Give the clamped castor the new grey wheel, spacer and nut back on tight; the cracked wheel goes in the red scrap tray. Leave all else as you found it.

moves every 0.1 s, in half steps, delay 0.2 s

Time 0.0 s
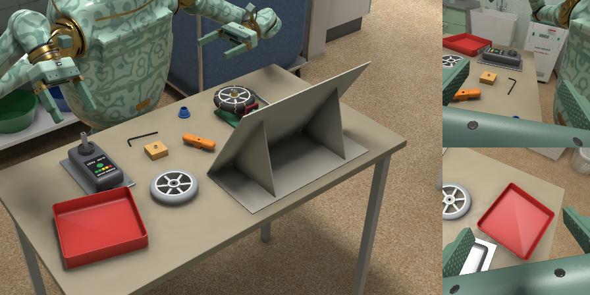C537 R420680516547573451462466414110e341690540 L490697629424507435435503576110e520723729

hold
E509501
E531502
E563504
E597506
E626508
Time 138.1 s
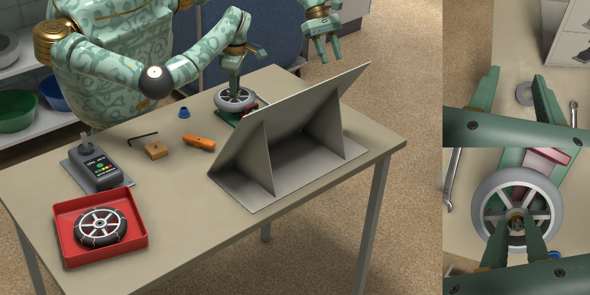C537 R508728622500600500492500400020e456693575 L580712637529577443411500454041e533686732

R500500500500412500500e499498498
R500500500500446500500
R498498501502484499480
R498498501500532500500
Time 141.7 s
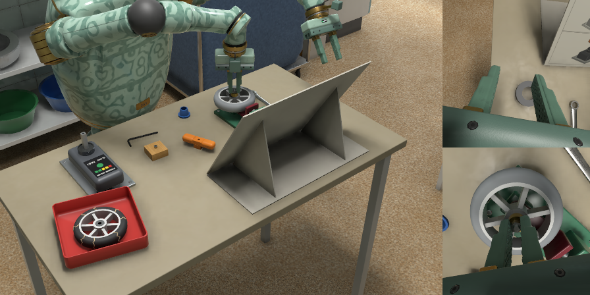C537 R508728622500600500600500502012e454650580 L580712637529577443411500454041e533686732

R498500501502402499500
R498500501502390499500
R500500500500386500500
R500500500500384500500
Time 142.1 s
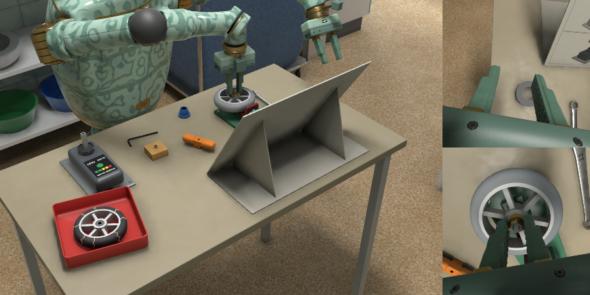C537 R508728622500600501579500561020e455657575 L580712637529577443411500454041e533686732

R498498501500384500500
R498498501501384497500
R498500501501384497500
R500500500500384500500
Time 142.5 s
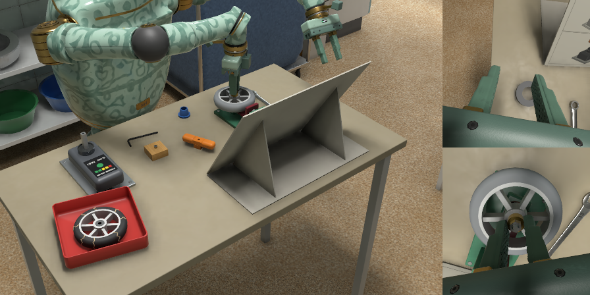C537 R508728622500600501508499600020e455666572 L580712637529577443411500454041e533686732

R501500502500384500500
R499500503500384500500
R498500501499384498500
R498498501499386498500
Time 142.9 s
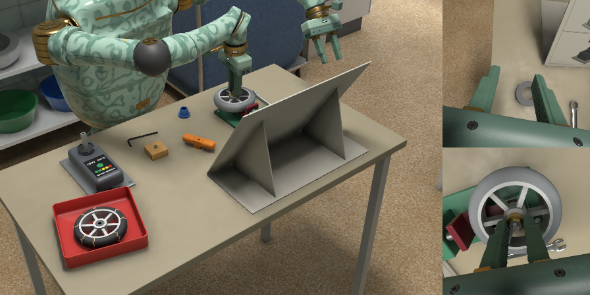C537 R508728622500600501431499572020e456675571 L580712637529577443411500454041e533686732

R500498500500396500500
R498498501500412500500
R498500501500446500500
R498500501500482500480
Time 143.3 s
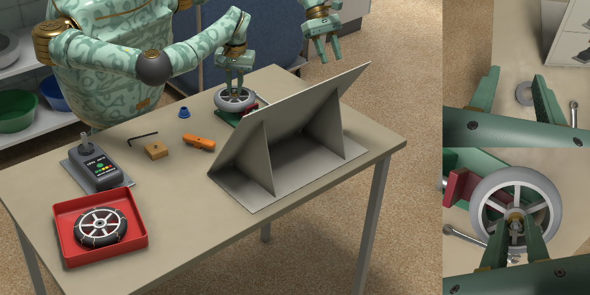C537 R508728622500600501400500506020e456682572 L580712637529577443411500454041e533686732

R500498500500514500500
R500498500500534500500
R500498500500548500500e499490498
R500498500500554500500
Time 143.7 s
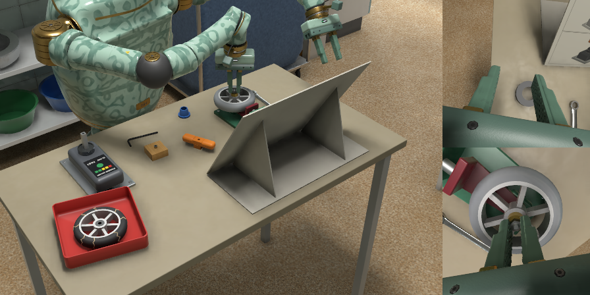C537 R508728622500600501400500505012e456682572 L580712637529577443411500454041e533686732

R498498501500556500500
R498498501500554500500
R498498501500554500500
R498498501500554500500
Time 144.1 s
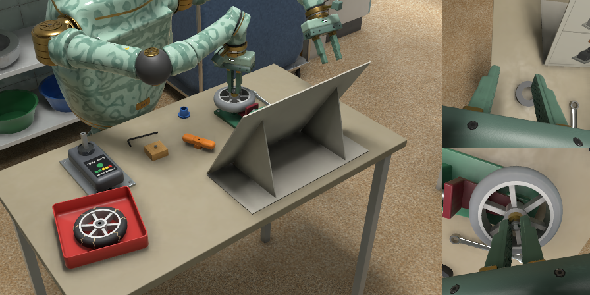C537 R508728622500600501411500546012e456678571 L580712637529577443411500454041e533686732

R498498501500492500500
hold
hold
hold
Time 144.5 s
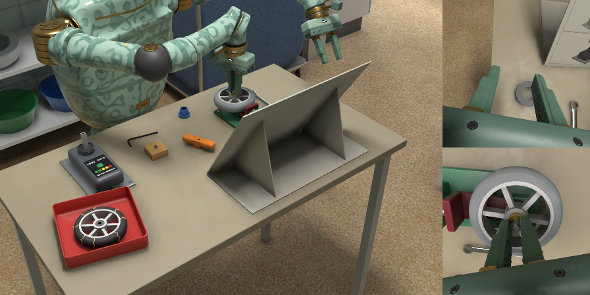C537 R508728622500600501415500552012e456677571 L580712637529577443411500454041e533686732

hold
R498498501500498500514
hold
hold
hold
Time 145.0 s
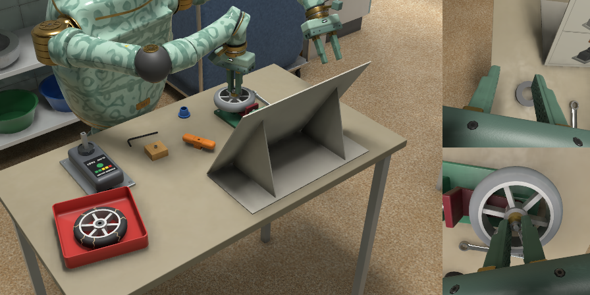C537 R508728622500600501414500551026e456677571 L580712637529577443411500454041e533686732

R500500500
hold
R498498501
R498490501
R500478500 L498498501500500500519
R500466500 L489492500503500501500
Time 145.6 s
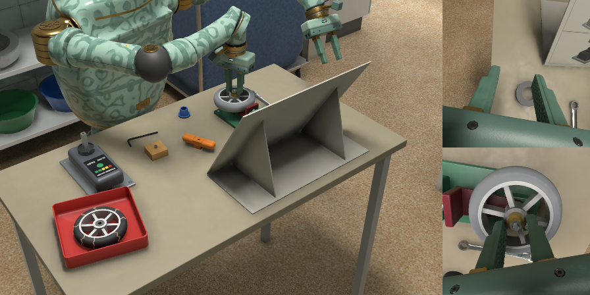C537 R508727622500600501414500551026e456677571 L580712637529577443411500454041e533686732

R497456499500500500540 L476486498505498502500
R491444488498494501540 L451490494511496507500
R485438476494486502540 L426500491516496509500
R476442462491476505540 L409514489521494511500
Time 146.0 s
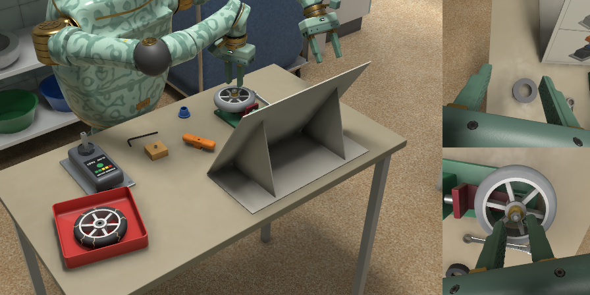C537 R507719621500600500413500550056e456671571 L575710637528580447412500453060e533685731

R470452452488468507540 L400524488524494513500
R467460446485464505515 L398534488524492514500
R467468444484464504500 L398542488524494514500
R467472444484464504500e476482468 L402552489522494513500
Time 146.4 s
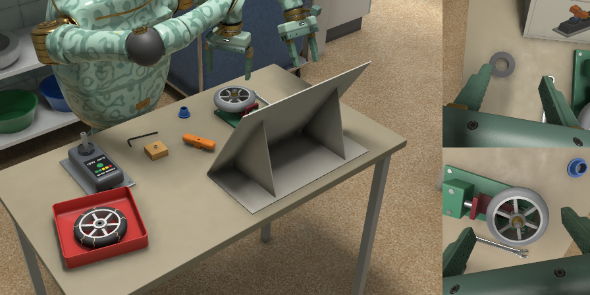C537 R502708612498600492405500531110e452662566 L555715635523589461414500449060e536684726

R467476444484466504500e475490467 L411560490519494512500
R469478443484466504500 L431566493515496512500
R469480445484464502500 L452564496512498509500
R469482445483464500500e464478464 L474550499
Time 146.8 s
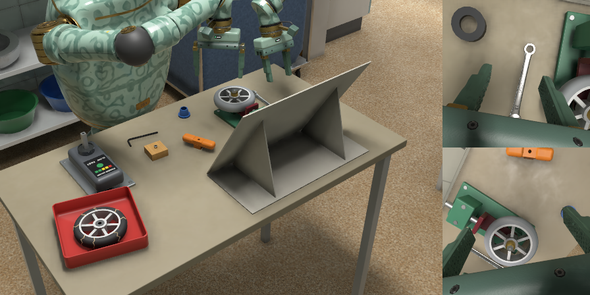C537 R495703600499598480400500506110e446660559 L538727633517595475416501446060e538687717

R469482445485466499500e458478462 L489532500
R469482445485466499500e453480460 L496516499
R470484447484464497500e454486461
R472488446485464495500
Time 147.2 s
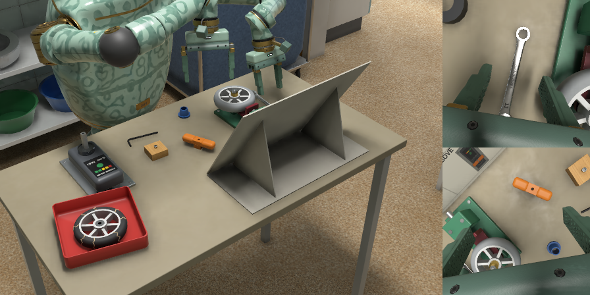C537 R489700589507595470402500480110e438656551 L534735633515596478416500445060e538690715

R472488446485466495500e449510455
R472488446485466495500e446508458
R472488446485466495500e444518457
R473492448487466494500e443536455
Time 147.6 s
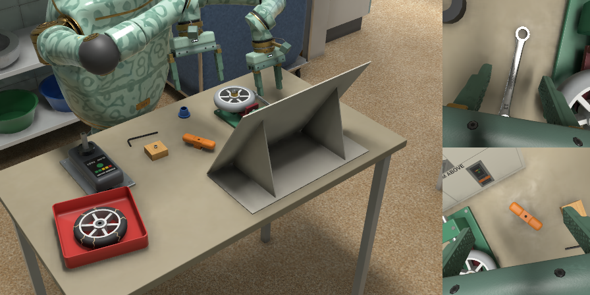C537 R483697577519591463411501455110e427657542 L534735632515596477416500445060e538690715

R473494448488466491500
R473496448488464491500
R471496451488466490500
R475500456490470491500
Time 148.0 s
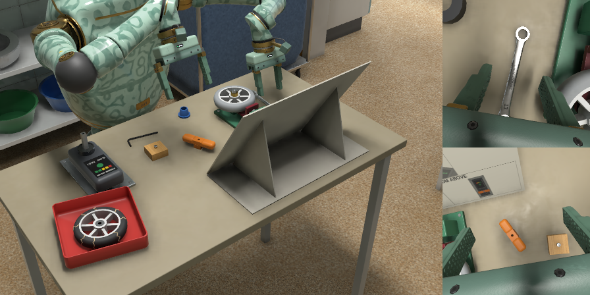C537 R477696566534586462425501434110e414667533 L534735632515596477416500445060e538690715

R480504463493474492500
R486508473493480494500
R489508483494488496500
hold
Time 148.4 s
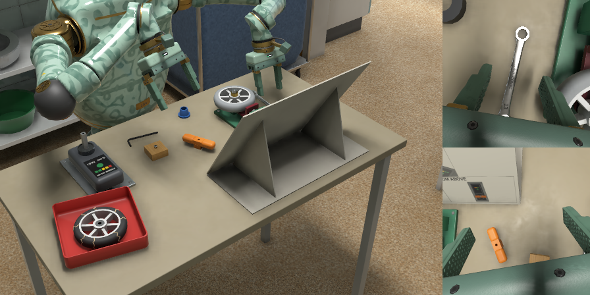C537 R473696559545582465438501421110e405677529 L534735632515596477416500445060e538690715

R497502499
R500500500500500500500
hold
hold
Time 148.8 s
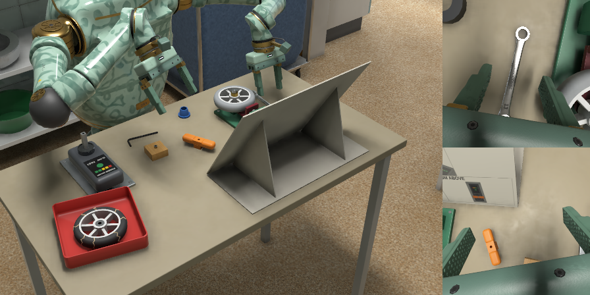C537 R472697557548581465441500419110e401682528 L534735632515596478416500445060e538690715

L502508495500500500466
L509516488
L509530484501500502500
L508538486
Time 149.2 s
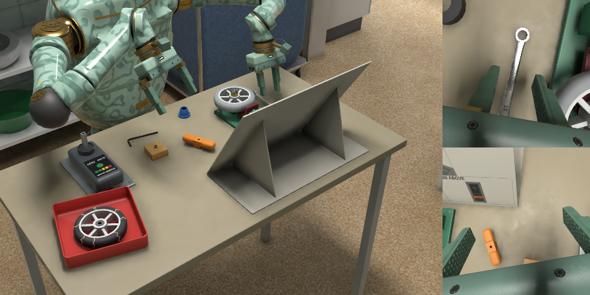C537 R472697557548581465441500419110e401682528 L535736632515596478416500445028e538691715

L504538492
L500532500
L498524501
L500518500
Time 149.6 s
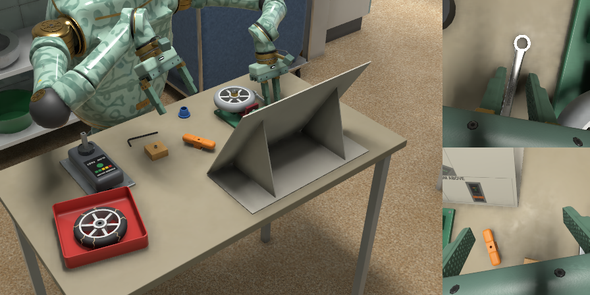C537 R473697557548581465441500419110e401682528 L536745629514597478416500446026e538695713

L500512500
L501508502
L499504503
hold
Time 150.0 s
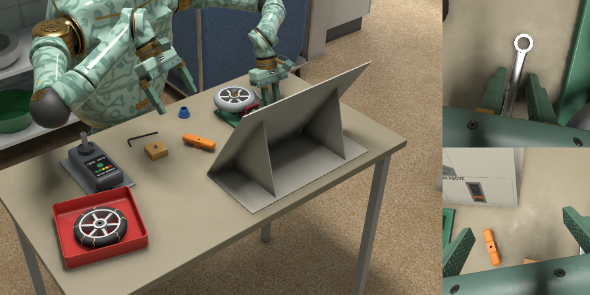C537 R473697557548581465441500419110e401682528 L536748629514596478416500445026e538696713

hold
L500500500500500500475
hold
L500498500
hold
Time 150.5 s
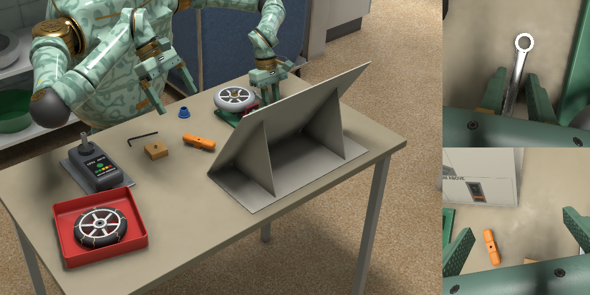C537 R473697557548581465441500419110e401682528 L536748629514596478416500445023e538696713

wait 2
L498488501
L498478501
L498464501
L498454501
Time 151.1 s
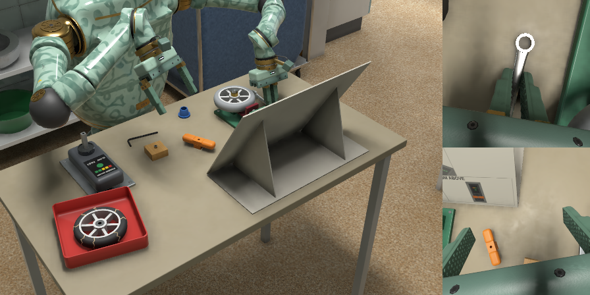C537 R473697557548581465441500419110e401682528 L536747629514596478416500445012e538696713

L497440499
L494430496500504500500
L488416490500510500500
L482406485500518500500
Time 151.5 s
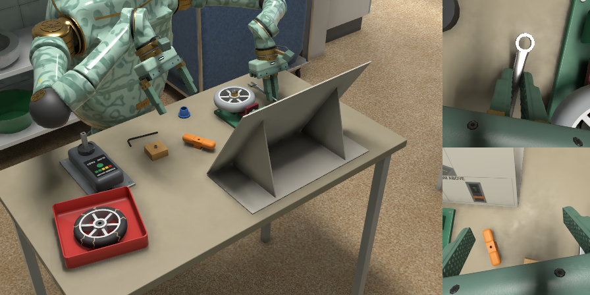C537 R473697557548581465441500419110e401682528 L536738629514596478416500445012e539692713

L473408478500526500500
L466420472500532500500
L468442471500530500500
L472466476501526502500
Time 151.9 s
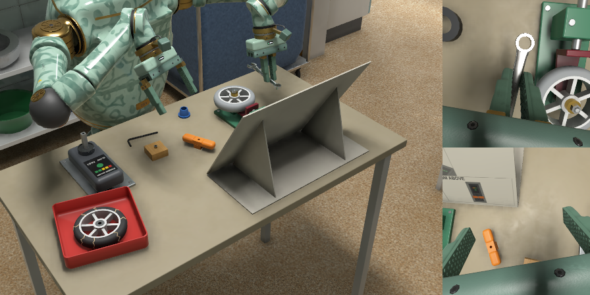C537 R473697557548581465441500419110e401682528 L532718625511596476409500459012e541681706

L479492484501520502500
L488506491500512500500
L495508498
hold
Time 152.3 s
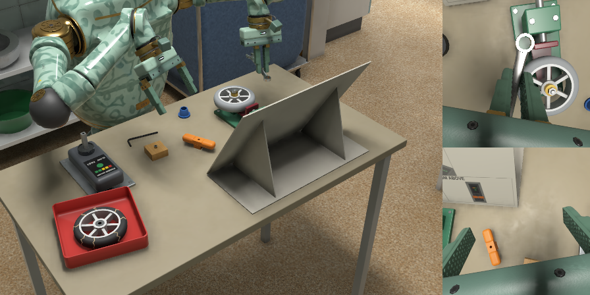C537 R473697557548581465441500419110e401682528 L527713621506597475403500475012e541680702

hold
L495500487
L489502470
L480506446500502500500
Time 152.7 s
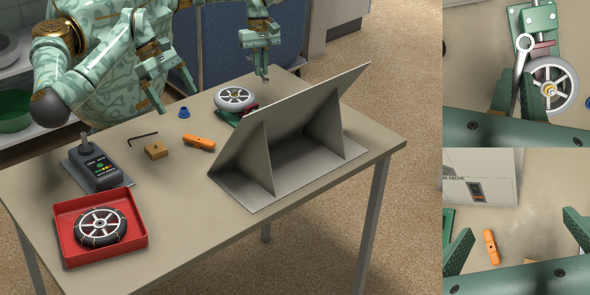C537 R473697557548581465441500419110e401682528 L526713621506596474403500476012e541680702

L472510429
L467514414
L464516407497502499500
L467520416
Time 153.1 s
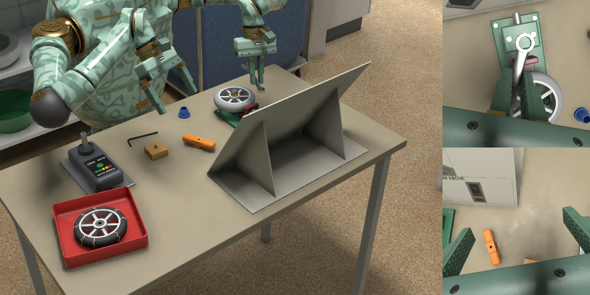C537 R473697557548581465441500419110e401682528 L521716606506597475403500476012e540680686

L476524434
L486530462
L495536485
L497532499
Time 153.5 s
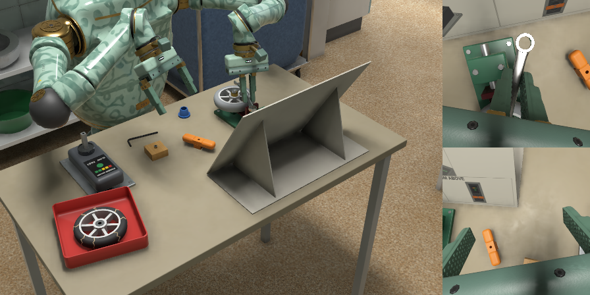C537 R473697557548581465441500419110e401682528 L516721592506596474403500477012e537683673

L499524503
L499516503
L500510500
L500504500
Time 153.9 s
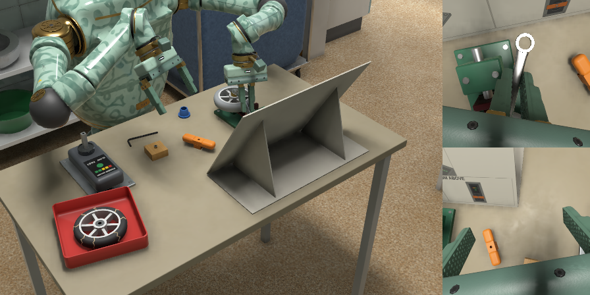C537 R473697557548581465441500419110e401682528 L516727592506596473403500477012e537686673

hold
hold
L499498503
L496498506
L495500508
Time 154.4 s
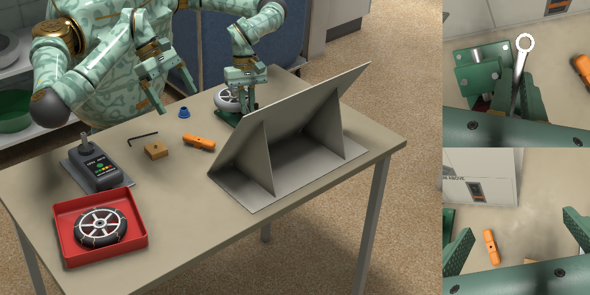C537 R473697557548581465441500419110e401682528 L516728592506596473403500477012e537687673

L493500511
L494500513
L494500513
L493500511
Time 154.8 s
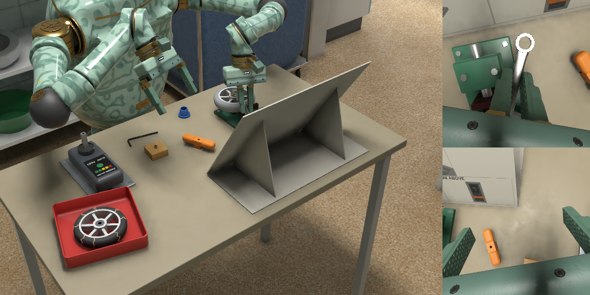C537 R473697557548581465441500419110e401682528 L515728594506596473403500477012e537687674

L493500511
L495500510
L495500508
L496498506
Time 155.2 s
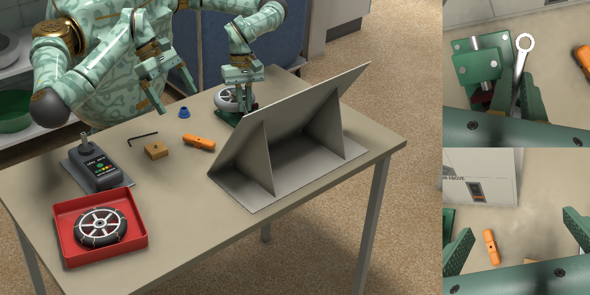C537 R473697557548581465441500419110e401682528 L514728596506596473403500477012e538687676

hold
hold
hold
L492498503502504499500
L488498502502510499500
